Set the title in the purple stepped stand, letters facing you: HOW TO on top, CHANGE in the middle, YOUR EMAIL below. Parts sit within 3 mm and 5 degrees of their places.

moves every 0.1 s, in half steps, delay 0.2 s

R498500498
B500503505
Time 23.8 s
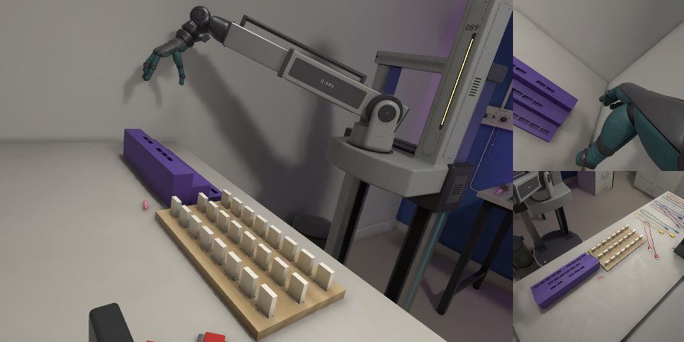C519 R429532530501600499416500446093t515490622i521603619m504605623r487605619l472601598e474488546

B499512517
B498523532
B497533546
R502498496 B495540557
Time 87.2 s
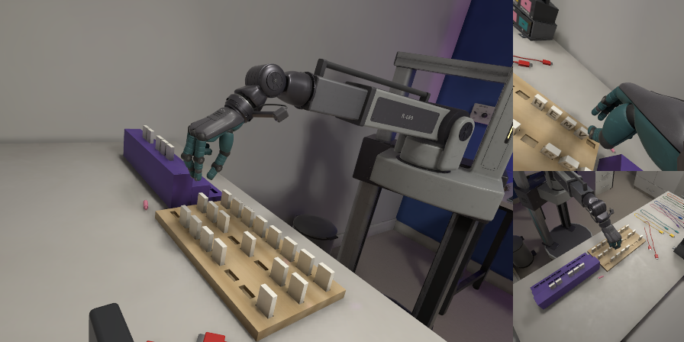C519 R489561400494600494422491438019t515531622i523565623m506564623r492531578l482532570e534515433

R570514390
R570514390502500498500
R570514392502502496500
R565524397
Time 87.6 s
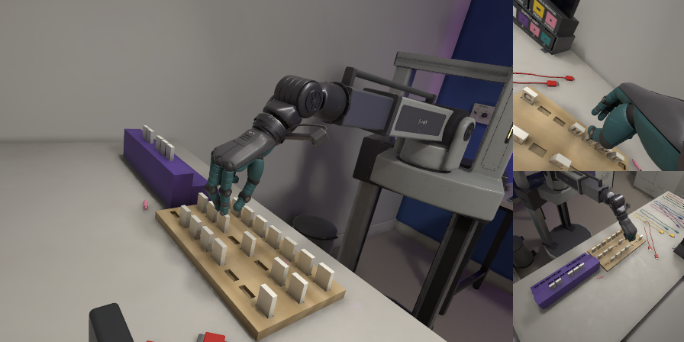C519 R505564375495600496421494438019t515531622i523565623m506564623r492531578l482532570e547517411

R555540412500500498500
R538548438500500498500
R518548468
R505536489
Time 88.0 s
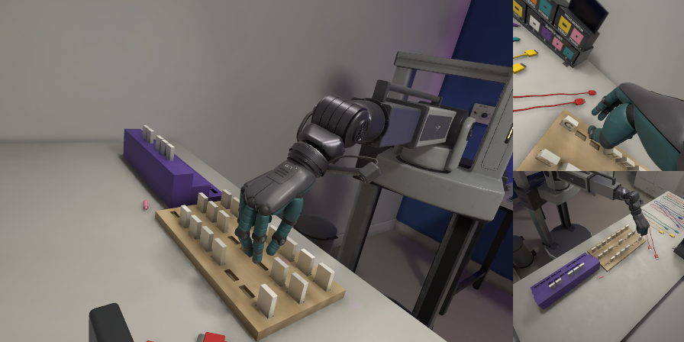C519 R517569356497600498421496439019t515531622i523565623m506564623r492531578l482532570e555520396

R500516500
R500504502
hold
hold
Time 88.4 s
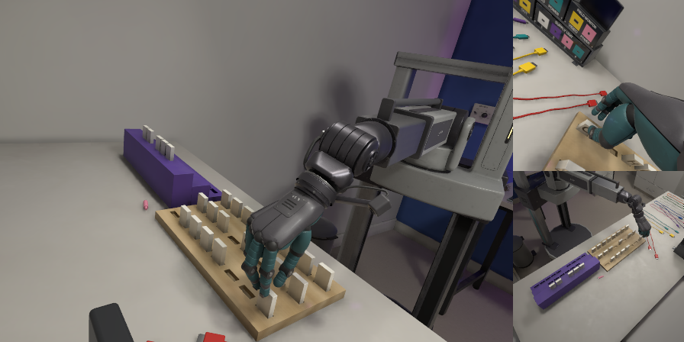C519 R520577352497600498421496439019t515531622i523565623m506564623r492531578l482532570e557527392

hold
hold
R496500503
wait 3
R500512500t500505500i500497500m500496500
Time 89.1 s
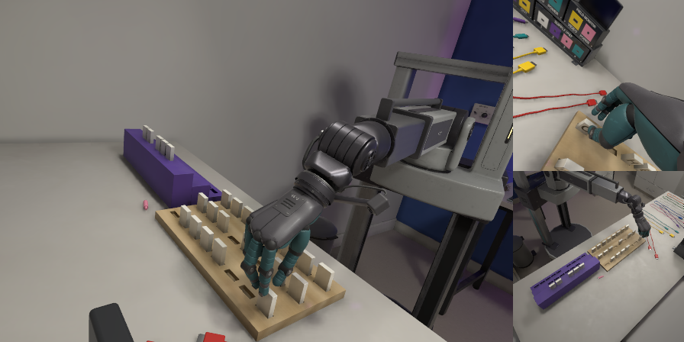C519 R520577352497600498421496439019t515531622i523565623m506564623r492531578l482532570e556527392

R500522502t500506500i500495500m500495500
R498524502t500506500i500495499m500495500
R498520500t500505500i500496499m500495500
R500512500t500501500m500495500
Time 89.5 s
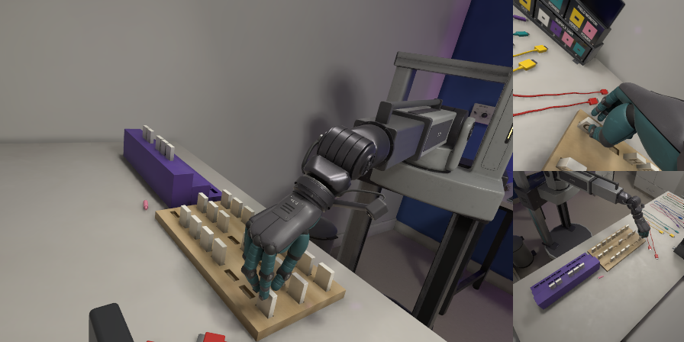C519 R520579352497600498421496439012t515534622i524562623m506561623r492531578l482532570e556529393

Rt500502499i500503501m500499500
Rt501510496i500501500m500497498r500499498l501500499
R498502500t502517493i499496499m500494496r500499496l501499496
Rt502518492i499493498m499490495l502499496
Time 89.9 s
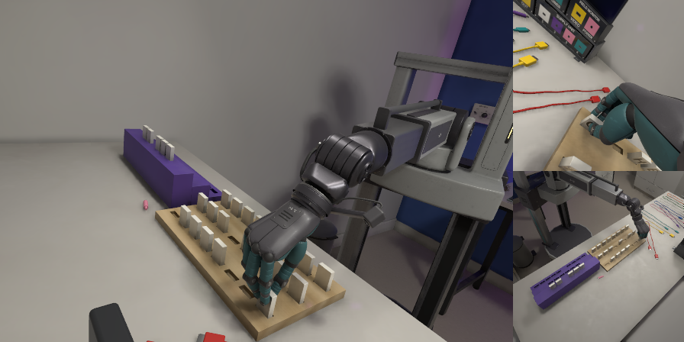C519 R520582352497600497421496439008t515536623i524560622m506558624r492531578l482532570e556531393

Rr500499496l502499496
Rm499489495r500499496l502500496
Rr500499496l501499496
R498496500r500499496l501499496
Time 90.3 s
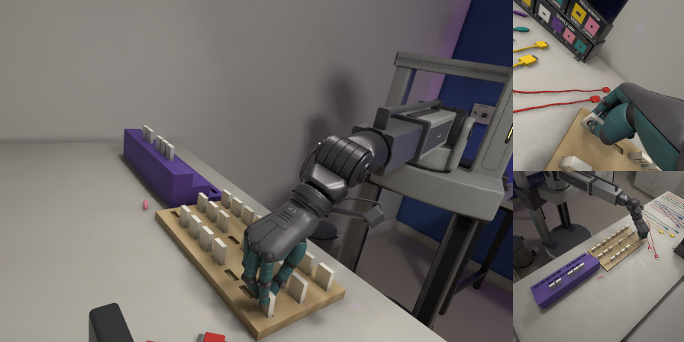C519 R520582352497600498421496439005t515539621i523560622m506559623r492530575l483531566e556531393

R498480500r500499496l500499496
R498460504t502515494r500499496
R489442521r500499496l500500498
R476434545i499493498r500499496l500501498
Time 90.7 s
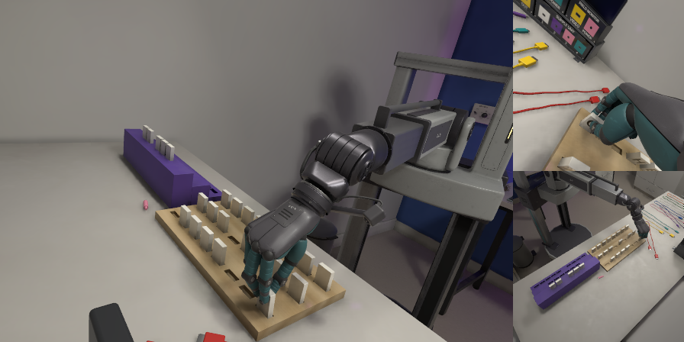C519 R520579352497600498421496439005t515539621i524560622m506559623r492529570l484530560e556527393

R462450576498500500500
R451470601496500501500
R445480612494500503500r500501498
R445482614493500505500
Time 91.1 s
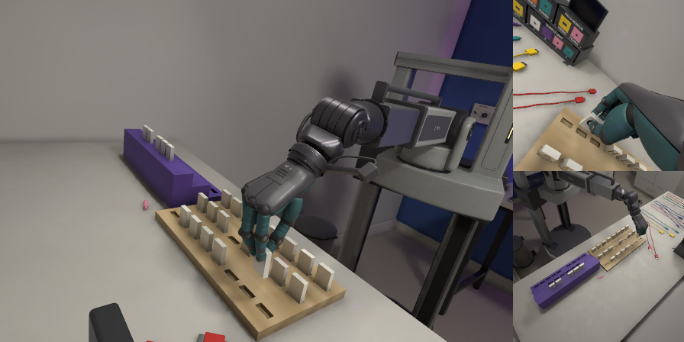C519 R515568362497600497421496439005t515539622i524560622m506558623r492528566l483531557e553519402

R445484614491500507500
R447484612491500507500r499501498
R447484612491500507500
R445484612489500507500
